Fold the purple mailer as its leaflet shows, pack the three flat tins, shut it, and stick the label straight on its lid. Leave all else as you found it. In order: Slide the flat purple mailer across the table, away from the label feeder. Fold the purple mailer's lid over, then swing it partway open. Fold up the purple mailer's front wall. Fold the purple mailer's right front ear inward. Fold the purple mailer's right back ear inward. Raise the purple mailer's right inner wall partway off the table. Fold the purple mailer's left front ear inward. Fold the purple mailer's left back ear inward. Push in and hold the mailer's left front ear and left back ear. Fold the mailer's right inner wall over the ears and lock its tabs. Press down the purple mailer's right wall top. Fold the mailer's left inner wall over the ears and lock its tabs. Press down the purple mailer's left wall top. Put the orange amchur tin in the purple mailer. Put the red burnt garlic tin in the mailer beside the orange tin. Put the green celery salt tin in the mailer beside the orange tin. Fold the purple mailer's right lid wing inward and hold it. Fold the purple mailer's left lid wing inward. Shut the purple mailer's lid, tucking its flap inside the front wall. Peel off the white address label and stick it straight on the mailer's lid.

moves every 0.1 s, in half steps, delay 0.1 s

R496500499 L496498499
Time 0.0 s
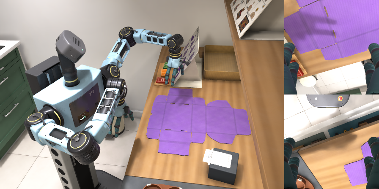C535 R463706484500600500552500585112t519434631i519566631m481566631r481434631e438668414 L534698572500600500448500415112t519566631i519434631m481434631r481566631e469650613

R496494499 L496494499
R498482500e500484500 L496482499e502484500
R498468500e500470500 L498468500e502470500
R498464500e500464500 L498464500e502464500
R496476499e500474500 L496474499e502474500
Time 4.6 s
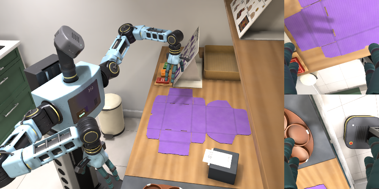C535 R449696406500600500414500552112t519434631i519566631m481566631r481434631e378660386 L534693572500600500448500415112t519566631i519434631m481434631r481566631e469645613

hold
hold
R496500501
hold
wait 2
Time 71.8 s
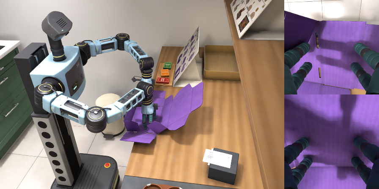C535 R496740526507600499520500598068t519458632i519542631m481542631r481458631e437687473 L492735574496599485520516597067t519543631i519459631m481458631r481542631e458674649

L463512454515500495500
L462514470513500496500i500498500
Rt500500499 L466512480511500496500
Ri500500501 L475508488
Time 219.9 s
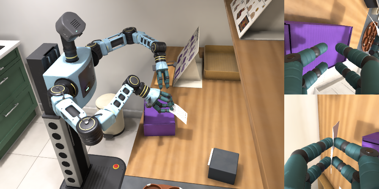C535 R519696507582556490444583506000t518496631i519509630m481506631r481493631e438676445 L518699554509573432508432427011t518513631i519486631m481486631r481514631e470665654

R420502613500486502500
R426500604500486502500
R439500585500488500500
R455500561
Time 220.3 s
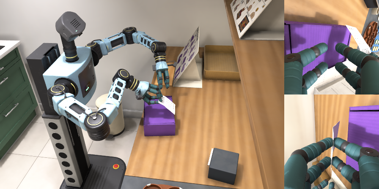C535 R507696524582557496443582502000t518496631i519509630m481506631r481493631e445676452 L518700554509573432508432427011t518513631i519486631m481486631r481514631e470665654

R472500536
R487500517502498500500
hold
hold
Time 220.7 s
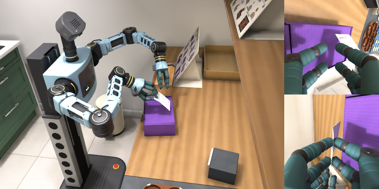C535 R504696528582556498444583501000t518496631i519509630m481506631r481493631e447677455 L518700554509573432508432427011t518513631i519486631m481486631r481514631e470665654

hold
R498514498490492500500
R498530500480486502500
R498544498480486502500
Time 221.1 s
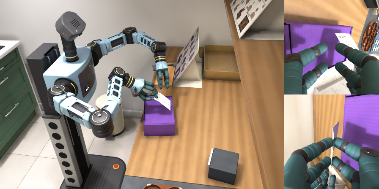C535 R504698528582557498443582496000t518496631i519509630m481506631r481493631e447677455 L518700554509573432508432427011t518513631i519486631m481486631r481514631e470665654

R498548498486490501500
R494548499r500506497
R490544500500500500500 L497500496
R484540501504504499500 L498506480
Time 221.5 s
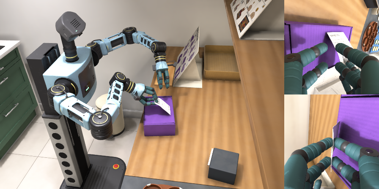C535 R504706528582557498444582489000t518496631i519509630m481506631r481493631e446680454 L518700554509573432508432427011t518513631i519486631m481486631r481514631e470665654

R480536500508506500500 L499516462
R480534500510506500500e496514499 L498526437
R481534497510506500500e493516497 L499534419
R482532499510506500500 L499536409
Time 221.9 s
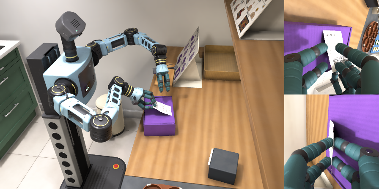C535 R501712528582557498443582495000t518496631i519509630m481506631r481493631e445683454 L518703546508573432508432427011t518513631i519486631m481486631r481514631e473666648

R484530499508506500500 L499540407
R486528501508504500500 L497544421
R488524500506504501500 L499550439
R490518500 L497552464
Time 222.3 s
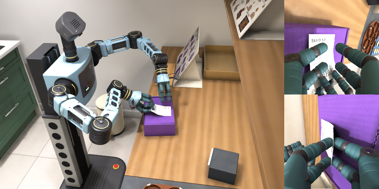C535 R499716528582557498443582500000t518496631i519509630m481506631r481493631e444686454 L518710532508573433508432427011t518513631i519486631m481486631r481514631e479667638

L497552482e507516482
L499544494
L498536500
L498528500
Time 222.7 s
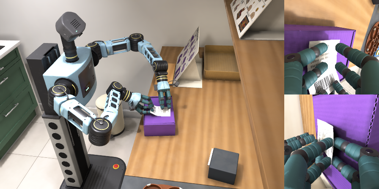C535 R498718528582557498443582501000t518496631i519509630m481506631r481493631e444687454 L518718530509573432508432427011t518513631i519486631m481486631r481514631e480670636

L498524500
L498520500
Lm500496502
R500498500 Li500494502m500494503
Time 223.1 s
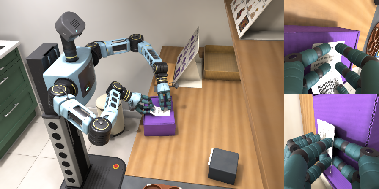C535 R498718529582557498443582501000t518496631i519509630m481507632r481493630e444687454 L518720531509573432508432428005t518513631i519492629m481492628r481514631e480671636

Li500492503m500492504
Li500491503m500490504
Li500489504m500489505
R498498498501500506500 Li500488504m500488505
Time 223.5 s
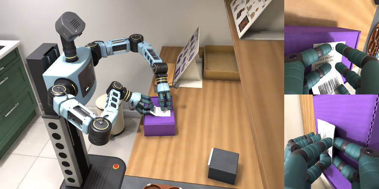C535 R498718529582557498443582501000t518496631i519509630m481507632r481493630e444687454 L518720531509573432508432428005t518513631i519492629m481492629r481514631e480671636

R498500498502500520500m500493496r500505498 Li500487504m500487505
R500498498500500533500 Li500486505m500486505
R500498498502500540500 Li500486505m500485505
R502498500500500545500 Li500485505m500484505
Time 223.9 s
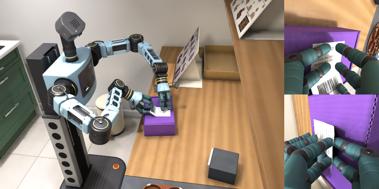C535 R498718528573568498432573501000t518496631i519509630m481507631r481494630e445685454 L518720530509573432508431428006t518513631i519491630m481491630r481514631e480671636

R504496499502500544500 Li500484504m500483504
R506496499502500544500 Li500484504m500483504
R506496499502500542500 Li500483504m500482504
R506498499500500535500 Li500483504m500482504
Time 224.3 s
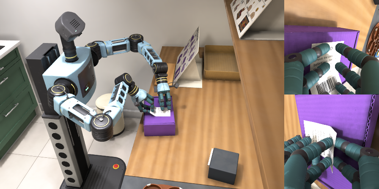C535 R499718528555584499416555502000t518496631i519509630m481507631r481494630e447683457 L518719530509573432508431428008t518513631i519489630m481489630r481514631e480671636

R504500499500500522500 Li500482505m500482504
R502500500 Lm500481504
Li500482505
Li500481505m500481504
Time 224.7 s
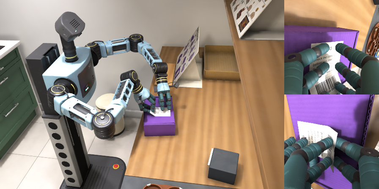C535 R499718529546589499411546502000t518496631i519510630m481507631r481494630e449682458 L518719530510573432508431428009t518513631i519488630m481488631r481514631e480671636

Li500481504m500480504
hold
Li500480504m500480504
R502502500i500494498r500504499 Lm500480504
L498518500m500479504
Li500480504
hold
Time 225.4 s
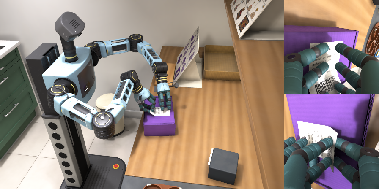C535 R499718529546589499411546502000t518496631i519510631m481507631r481494630e449682458 L518719530510573432508431428010t518513631i519487631m481488631r481514631e480671636

Li500480504
Li500479504m500479504
Lm500478504
Rt500502499i500496498m500495498r500503499
Rt500501500i500499500m500498500r500501500
Rt500499500i500501500m500501500r500499500 Li500478505
Rt500497500i500503500m500503500r500496500 Lm500478504
